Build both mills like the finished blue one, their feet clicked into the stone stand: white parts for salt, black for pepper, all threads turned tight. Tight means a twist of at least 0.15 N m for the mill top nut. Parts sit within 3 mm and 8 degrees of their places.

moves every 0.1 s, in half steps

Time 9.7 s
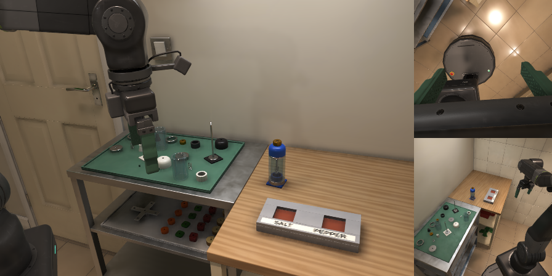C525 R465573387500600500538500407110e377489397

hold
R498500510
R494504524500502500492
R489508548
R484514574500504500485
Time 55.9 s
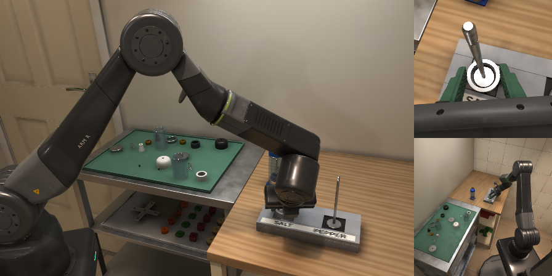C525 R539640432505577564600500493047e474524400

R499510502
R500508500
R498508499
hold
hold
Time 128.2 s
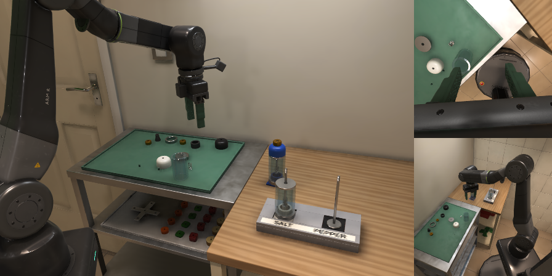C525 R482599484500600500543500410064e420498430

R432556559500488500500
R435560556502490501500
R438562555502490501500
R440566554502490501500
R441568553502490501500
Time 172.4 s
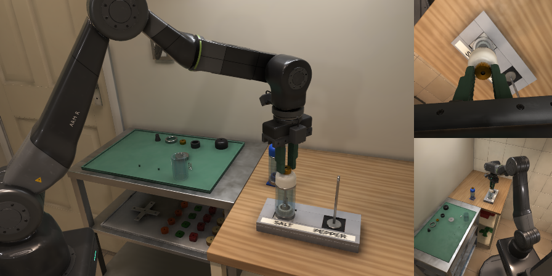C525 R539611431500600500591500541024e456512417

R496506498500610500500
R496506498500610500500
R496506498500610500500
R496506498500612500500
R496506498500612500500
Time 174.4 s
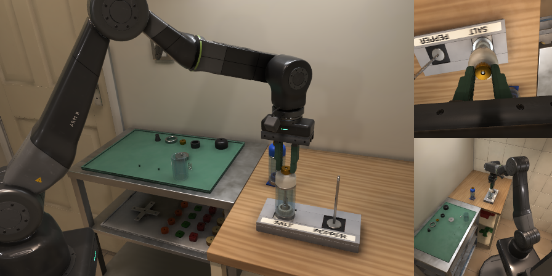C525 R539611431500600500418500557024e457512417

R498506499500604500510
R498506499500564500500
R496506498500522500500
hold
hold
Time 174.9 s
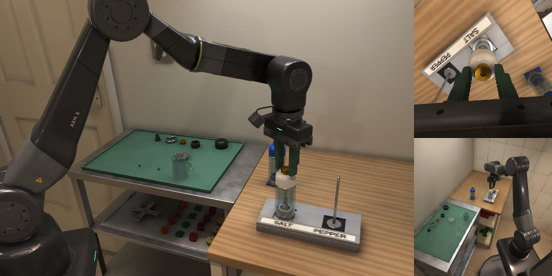C525 R539612431499600500446500584034e457512417

R498500499
R498496499501494498500
R498498499501454498500
R498498499500412500500
R498498499500394500500
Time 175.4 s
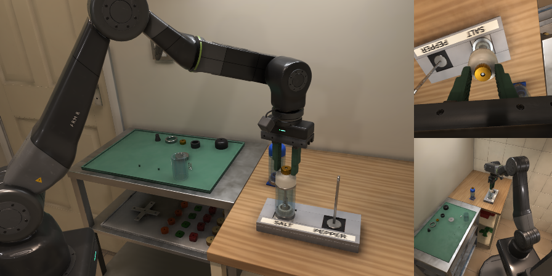C525 R539611431500600500415500552034e457512417

R498498499500392500500
R498496499500392500500
R498496499500392500500
R498498499500390500500
R498498499500390500500
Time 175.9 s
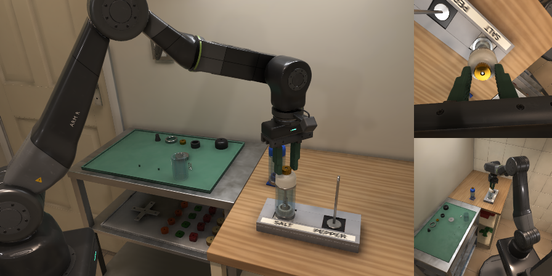C525 R539611431500600500412500453034e456512417

R498498499500392500500
R498498499500392500500
R498498499500390500500
R498498499500390500500
R498496499500392500500
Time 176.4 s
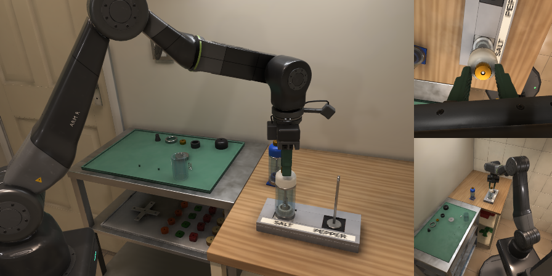C525 R539611431500600500486500401034e456512417

R498496499500392500500
R498498499500390500500
R498498499500390500500
R499498497500392500500
R499498497500392500500
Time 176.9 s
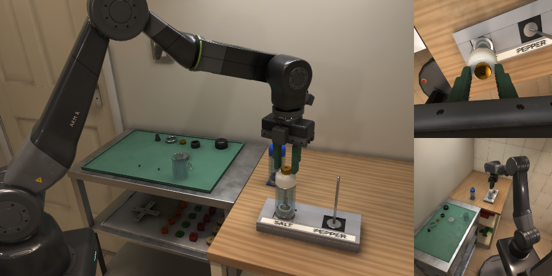C525 R539611431500600500578500438034e456512417

R498498499500392500500
R498498499500390500500
R498498499500390500500
R498498499500392500500
R498496499501392498500
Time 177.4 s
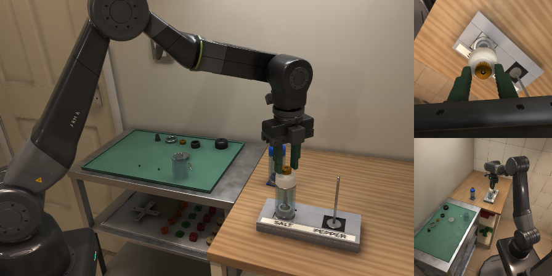C525 R539610431499600500589501546034e457512417

R498496499501390498500
R496498498500390500500
R498498499500400500500
R498498499500438500500
R498498499500478500500
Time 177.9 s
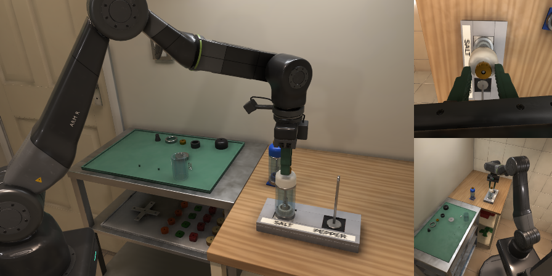C525 R539610431500600500529500596034e456512417

hold
hold
R498500499
R498502499501500498466
R498504499
hold
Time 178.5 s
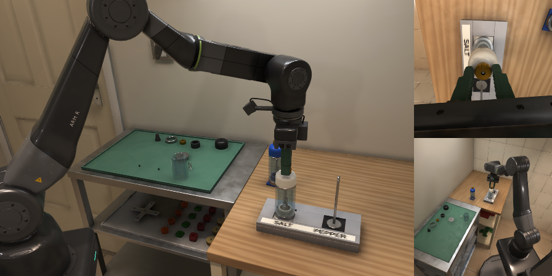C525 R539611431500600500528500596024e456512417

R498502499
R496502498500508500500
R496504498500546500500
R498504499500586500500
R498506499499602502500
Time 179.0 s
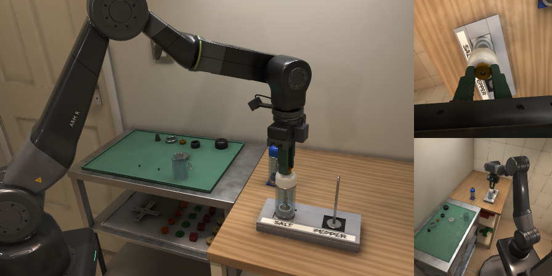C525 R539611431500600500559500581023e456512417

R496506498500606500500
R496506498500608500500
R496506498500608500500
R496506498500608500500
R496506498500606500500
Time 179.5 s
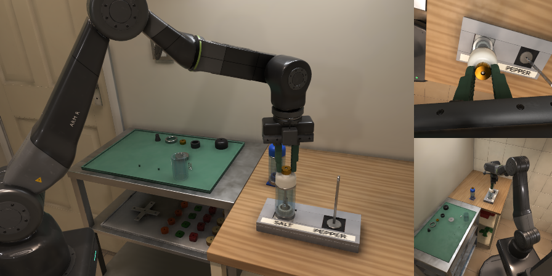C525 R539611431500600500599500484023e456512417

R496506498500606500500
R496504498500608500500
R496506498500608500500
R496506498500608500500
R496506498500608500500
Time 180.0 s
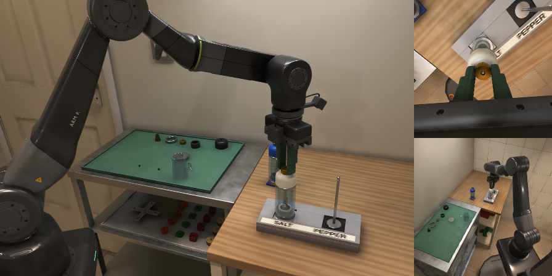C525 R539611431500600500538500408023e456512417

R496506498500606500500
R496506498500606500500
R496504498500600500500
R496504498500564500500
hold
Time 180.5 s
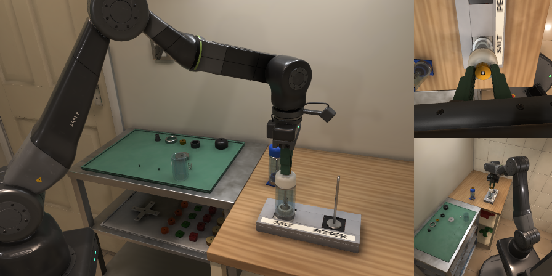C525 R539611431500600500463500407023e457512417

R496504498500506500500
hold
hold
R496504498500536500500
R496504498500572500500
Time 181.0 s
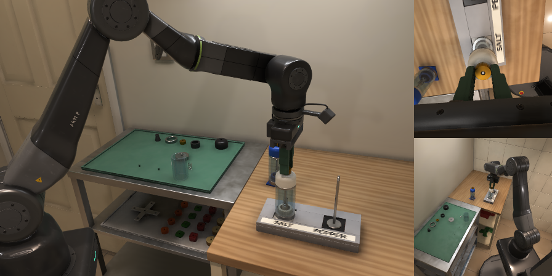C525 R539611431500600500447500415023e457512417

R496504498500584500500
R496504498500578500500
R496504498500550500500
R498504499500522500500
hold
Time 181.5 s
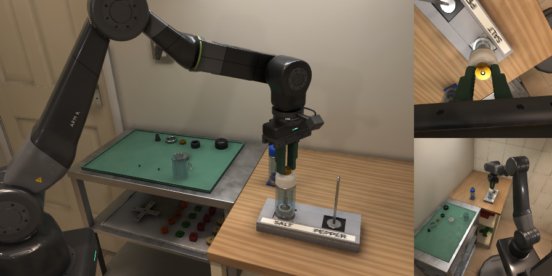C525 R539611431500600500415500447024e457512417

hold
R495504496500498500500
R494504495500494500500
R494504495500492500500
hold
hold
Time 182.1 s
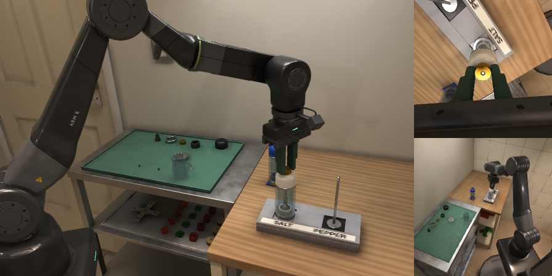C525 R539611431501600500417501444024e456512417

R498504499
R499504502
R501504503
hold
hold
R498502499
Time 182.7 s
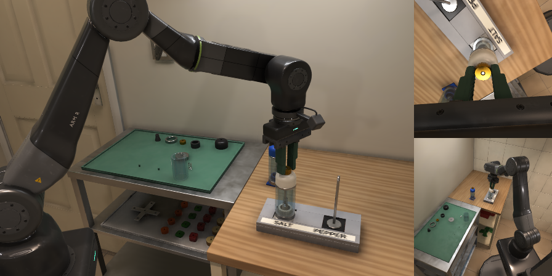C525 R539611431500600500417500444024e457512417

R496500498500500500518
hold
hold
hold
hold
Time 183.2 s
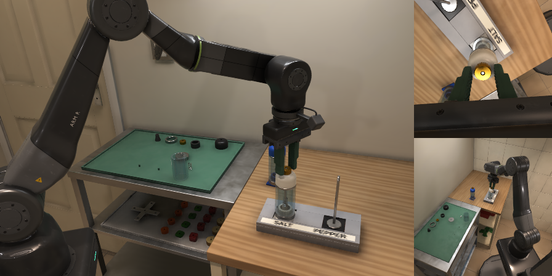C525 R539611431500600500417500444042e456512417

hold
hold
hold
R496486505
R488474512498496499500
R474464532495490498500
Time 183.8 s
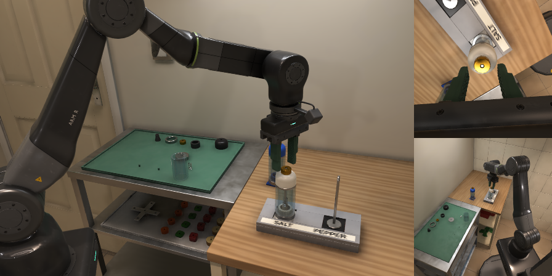C525 R537608433501600499419500442042e455511418

R461460553494484495500
R451460566493480492500
R446464572491480491500
R445470578491478491500
R444472580493478492500
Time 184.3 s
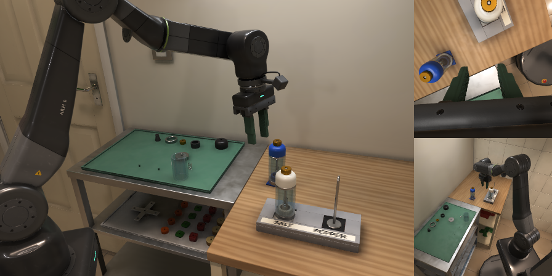C525 R524598453509599491431500427042e441505424

R443476578493478492500
R443478578492476490500
R442484579493476490500
R442488581493476490503
R443494582494476489500
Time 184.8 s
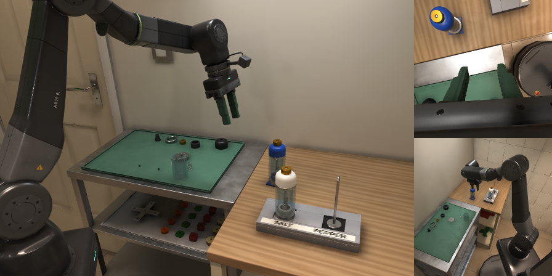C525 R510594473520597487447499415042e429502431

R443500582494478489500
R443504582494478489500
R443510582497476488500
R444516580497476488500
R445520578496478489504
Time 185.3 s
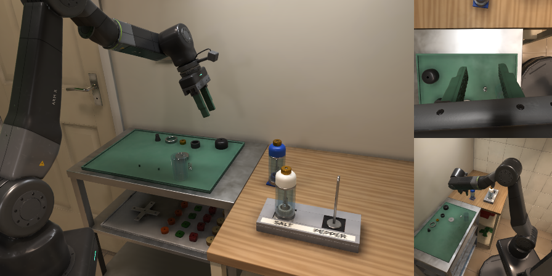C525 R493597499535593488470499405049e420503440

R445524578498478490500
R446530577499478488500
R448536577499478488500
R448542577499478488504
R449544574500478489500
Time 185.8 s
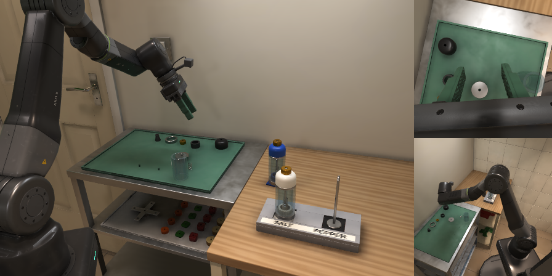C525 R478607521547588494490499401053e414508453

R451548570500480489503
R453552571500480489500
R453556571502480490503
R454556569502480490500
R454554569502480490500
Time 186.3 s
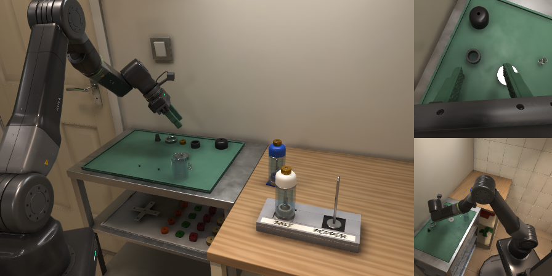C525 R465622541555583504509499400059e408519467

R454556569503480488500
R454556569503480488505
R455552565502482490500
R460546559503484493500
R470532543502488495500
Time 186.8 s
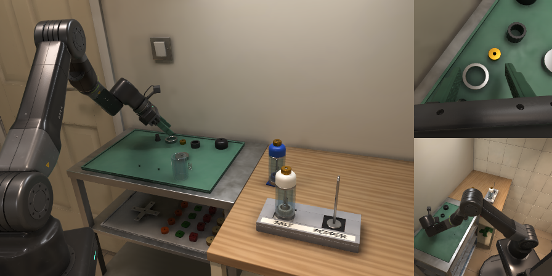C525 R454636559561578515525499403064e402532480

R481518527502492496500
R491508509
R499502502503498499500
hold
hold
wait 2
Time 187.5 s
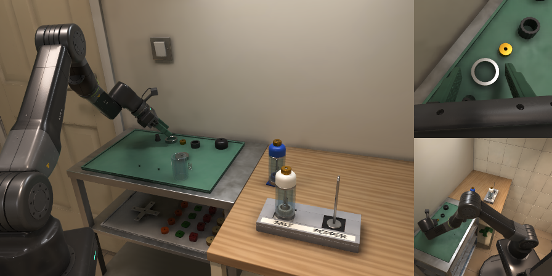C525 R452638562562576518528500404064e401535482

R502498496
hold
R502498496
hold
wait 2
R503504499
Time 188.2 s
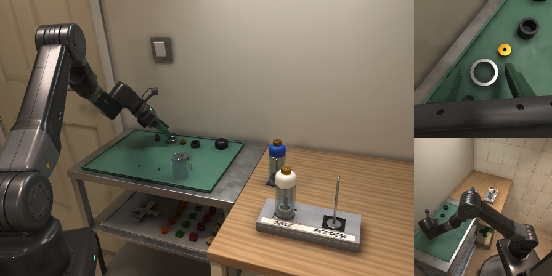C525 R452638561562576518528500404064e401535482

R504512500
R509524500
R511530500
R511524500
R507516499
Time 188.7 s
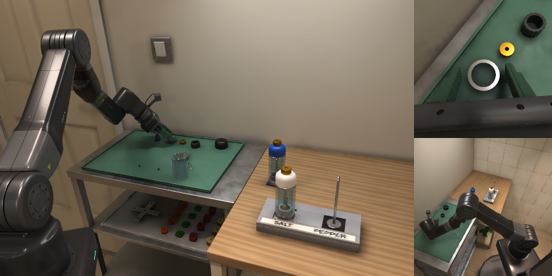C525 R455644562562576518527500404064e403539485

hold
hold
hold
R499498497500500500460
R501500498500500500460
R500500500500500500460
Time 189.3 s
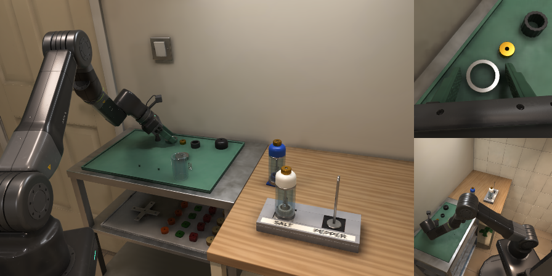C525 R455645562562576518527500404064e403540485

hold
R499498497500500500460
R499498497500500500490
R499498497500500500490
R499498497500500500490
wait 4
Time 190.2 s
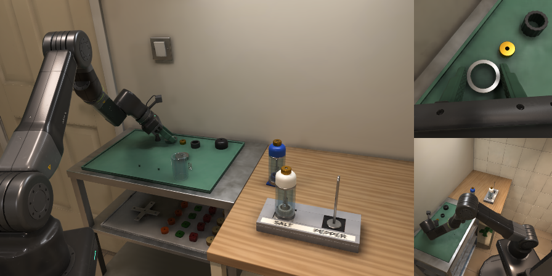C525 R455646562562577517527500404048e403540485

R502484496
R506466492500498500500
R516444479500494500500
R528428462500492500500
R541422448500488500500
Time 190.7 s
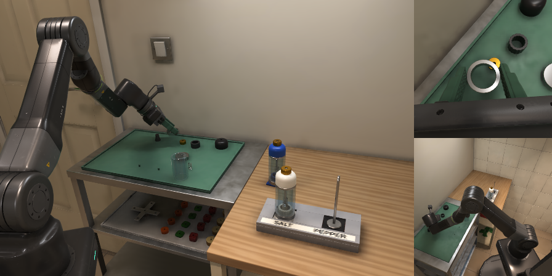C525 R460632556561577521532500405048e405531479

R547428440500486500500
R554434434500484500500
R555438431500484500500
R555440431500484500500
R556442429500482500500
